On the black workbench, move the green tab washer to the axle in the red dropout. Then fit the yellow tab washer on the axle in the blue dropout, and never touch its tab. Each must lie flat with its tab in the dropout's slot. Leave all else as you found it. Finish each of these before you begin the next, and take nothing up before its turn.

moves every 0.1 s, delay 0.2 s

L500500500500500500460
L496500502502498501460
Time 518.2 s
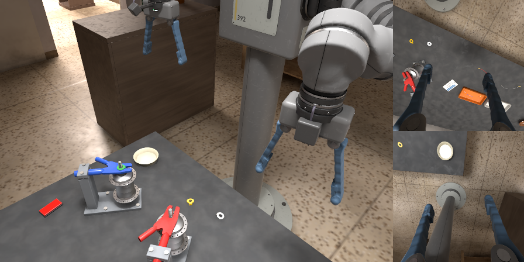C537 R478600472500600500417500555124e432534542 L547607346500600500583500445124e621561381

L489500505505495503460
L481500509509492506500
L474499512513489509460
L469499514515486510460
L466499515516485511460
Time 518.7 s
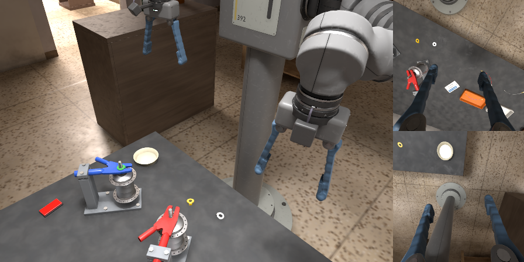C537 R478600472500600500417500555124e432534542 L544607348496600506586507450087e619560381

L465499515517485511460
L465499515517485511472
L466499515517484511500
L466499515517484511500
L466498515517484512500
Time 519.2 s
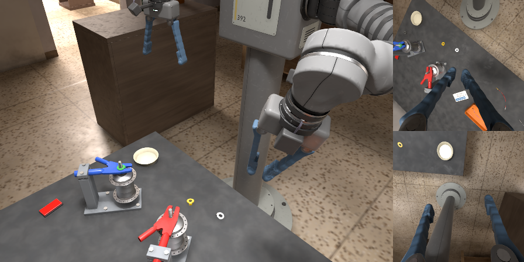C537 R478600472500600500417500555124e432534542 L530607354478594527592529473014e614562380

L465498515517485512500
L465498515516485512500
L465498515516485511500
L466498514517484511500
L466498514517484511500
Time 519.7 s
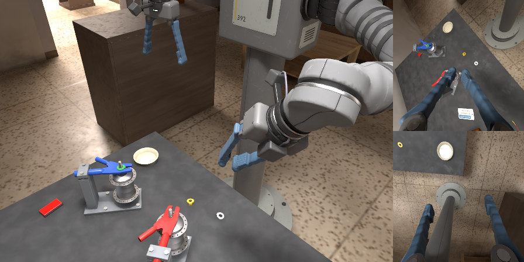C537 R478600472500600500417500555124e432534542 L517606360459582540590545499014e612566380

L466498513517484512500
L465498514517485512500
L466499513517485512500
L466501513517485512500
L466503513517484512500
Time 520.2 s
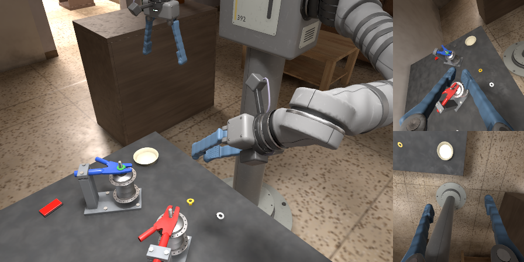C537 R478600472500600500417500555124e432534542 L502605366437562546577554533014e612573381

L466505513517484511500
L466506513516484511500
L466507513516484511500
L466508512517484512500e500536512
L467508512517484512500e498539514
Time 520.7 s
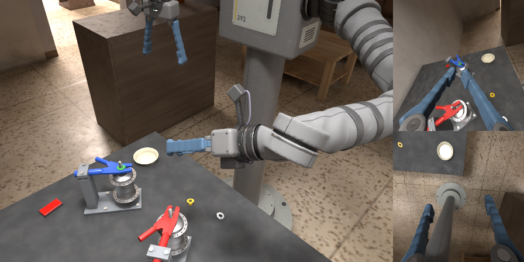C537 R478600472500600500417500555124e432534542 L488607372419540543559553561014e614583383

L467508512517484512500
L467507511517484511500
L467508512517484511500e490542520
L467508511517484511500
L467509512517484512500
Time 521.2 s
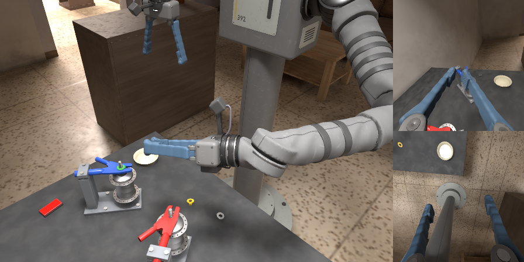C537 R478600472500600500417500555124e432534542 L474610377406518531535543583014e613597388

L468508511516484512500
L468508512516484511500
L468508511517484511500
L467508511517484511500
L467509511517484511500
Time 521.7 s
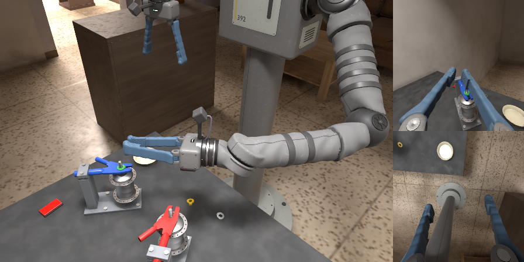C537 R478600472500600500417500555124e432534542 L462613382401499513513527596014e606614398

L471508510515485510500
L477507509513488508500
L485505506509491506500
L492503503
hold
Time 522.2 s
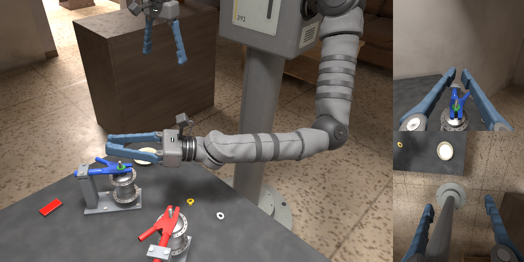C537 R478600472500600500417500555124e432534542 L448616387402484490489503599014e594631415

hold
hold
hold
L498508500500501499500
L497517499500502497500
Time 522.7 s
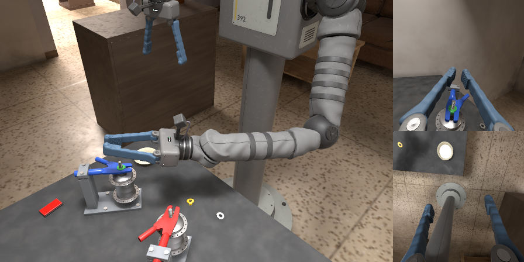C537 R478600472500600500417500555124e432534542 L447617387402483486486500599014e591634420

L498526499
L499529499
L500530500
L500525500
L500521500
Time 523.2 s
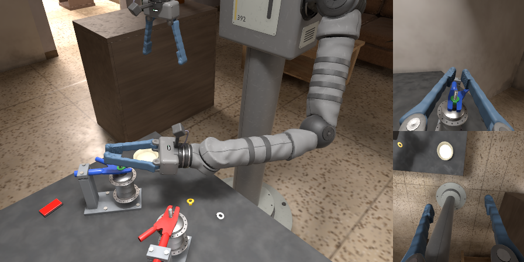C537 R478600472500600500417500555124e432534542 L447625387402485488488500599014e589636423

L500516500
L500511501
hold
hold
hold
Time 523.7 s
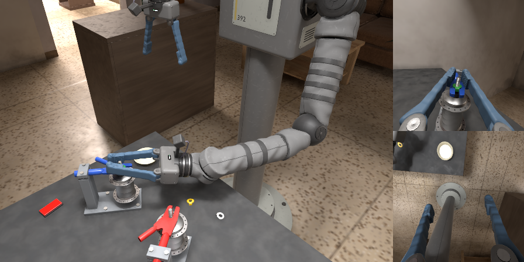C537 R478600472500600500417500555124e432534542 L446631387402485488488500599014e586639430

L500504500500500500493
L500504500500500500493
L500504500500500500493
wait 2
L501504501500500500494
hold
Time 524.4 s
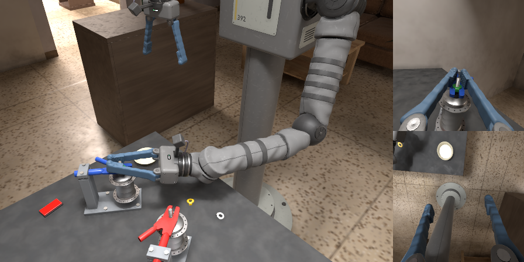C537 R478600472500600500417500555124e432534542 L446631387402485487487500599005e586639430

hold
hold
hold
L501504501
hold
hold
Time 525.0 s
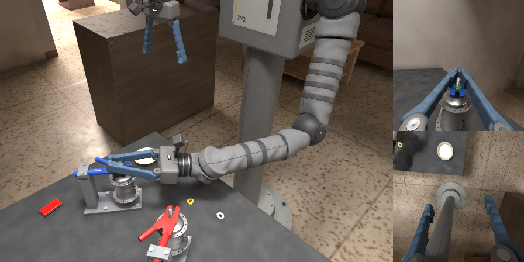C537 R478600472500600500417500555124e432534542 L446631387402485487487500599002e586639430

L501501501
L501497500
L501494500
L501491500
L501489500
L500488500
L501485500
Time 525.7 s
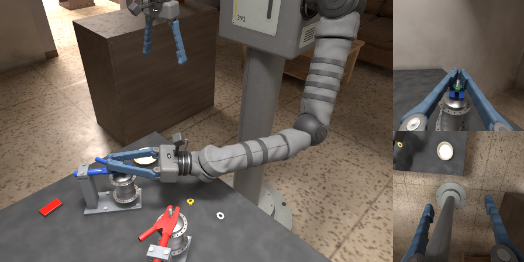C537 R478600472500600500417500555124e432534542 L446630387402485487487500599002e587638429

L501481500
L501474500
L502470498
L506473492500494500500
L513479484500488500500
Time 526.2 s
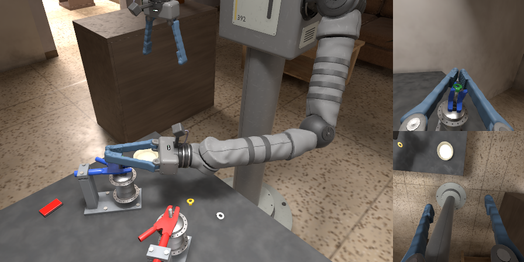C537 R478600472500600500417500555124e432534542 L447622387402485487487500599002e589636423

L519487477500482501500
L523492473500479502500
L524496471499477502500
L525497471499476501500e500517525
L525498471500476501500
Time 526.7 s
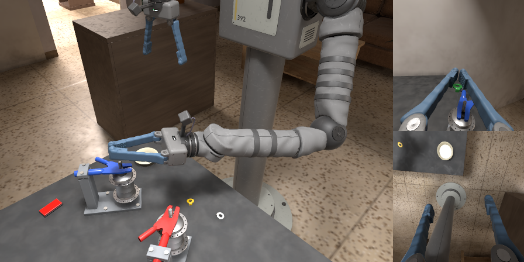C537 R478600472500600500417500555124e432534542 L452615379406484469468500595002e594633418

L526498471500476501500
L526499470500476501500
L527499471500476501500
L527501471500476501500
L527502472501476500500
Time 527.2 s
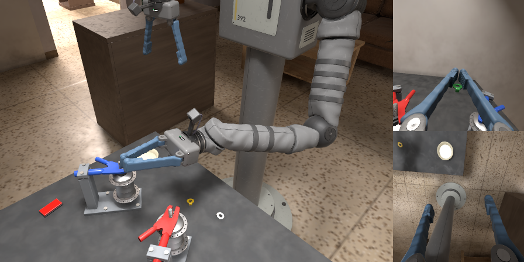C537 R478600472500600500417500555124e432534542 L463614367422483440439500580002e593639428

L527504472501475500500
L527503472501476500500
L528504473501476500500
L528504473501476499500
L528504474501476499500
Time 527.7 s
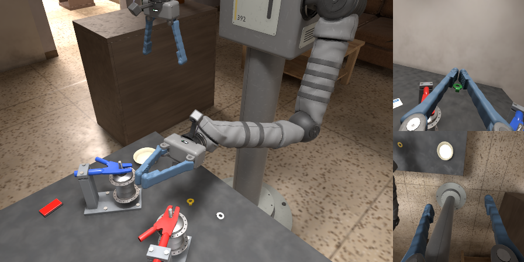C537 R478600472500600500417500555124e432534542 L474615355446484418417500555002e586643439

L527504474501476500500
L523503478501480500500
L518502483501484500500
L511501490500490500500
L505501495500495500500
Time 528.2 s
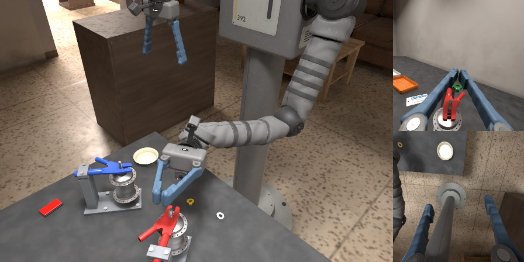C537 R478600472500600500417500555124e432534542 L484617344474485405404500527002e575642445

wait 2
L500500500
hold
L500505501
L499514502
L499521502
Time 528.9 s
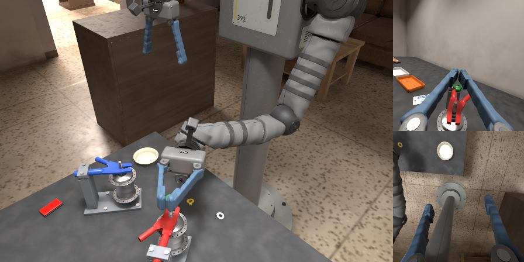C537 R478600472500600500417500555124e432534542 L486617342480485403402500520002e572641445

L499523501
L500519501
L500514500
L500509500
L500506500
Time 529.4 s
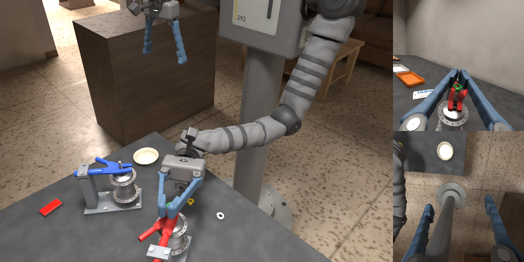C537 R478600472500600500417500555124e432534542 L486624343480485403402500520002e573641445

L500504500
L500503500
L500503500
L500504500
hold
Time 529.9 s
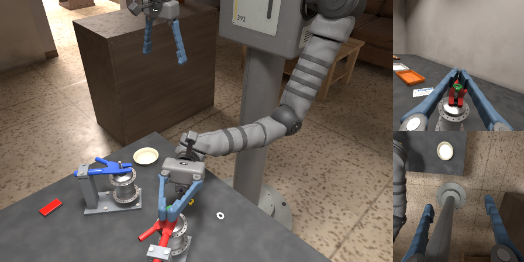C537 R478600472500600500417500555124e432534542 L486627343480485403402500521002e573641445

L500502500
hold
hold
L500503500
L500505500
L500507500
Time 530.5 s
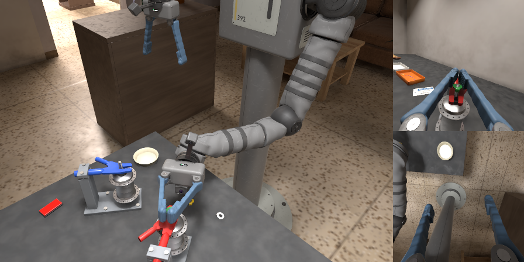C537 R478600472500600500417500555124e432534542 L486628343480485403402500521002e573641445

L500508500
L500508500
L500508500
hold
hold
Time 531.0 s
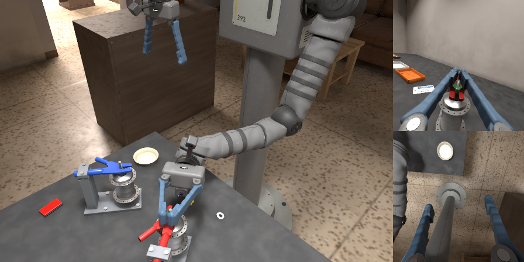C537 R478600472500600500417500555124e432534542 L486630343480485403402500521002e573641445

hold
L500501500500500500510
L500501500500500500508
hold
hold
hold
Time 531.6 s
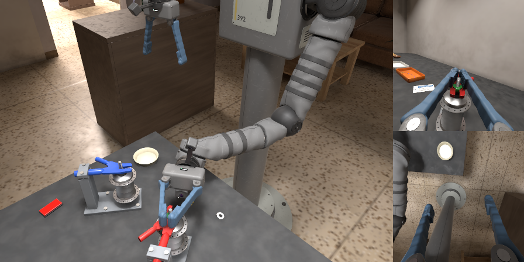C537 R478600472500600500417500555124e432534542 L486631343480485403402500521002e573641444

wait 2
L501496500
L501490500
L500480500
L500474500
L500478500
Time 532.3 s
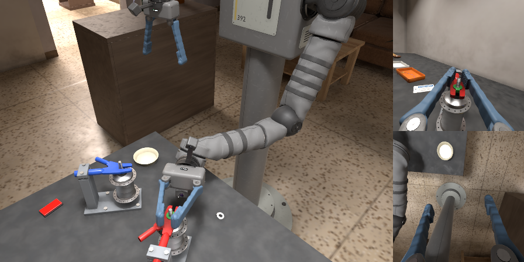C537 R478600472500600500417500555124e432534542 L486631343480485403402500520014e573641445

hold
hold
hold
hold
hold
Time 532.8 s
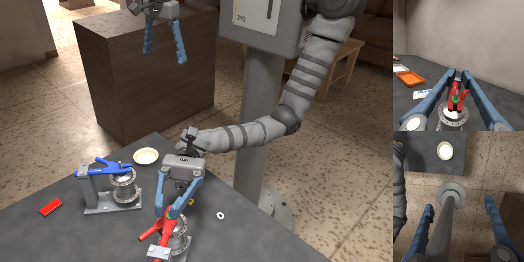C537 R478600472500600500417500555124e432534542 L486624343480485403402500521014e573641446

Le505498488
L499500500e510496478
Le514494470
L500500500500500500510e514492468
L500499501503501499500e512494476
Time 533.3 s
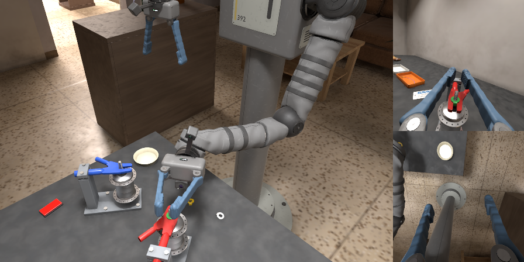C537 R478600472500600500417500555124e432534542 L486623343480485403402500520014e574641443

L500499504508502498500e509498489
L500497508514502497500
L500495512518503497500
L500494514522504496500
L500494515523505496500
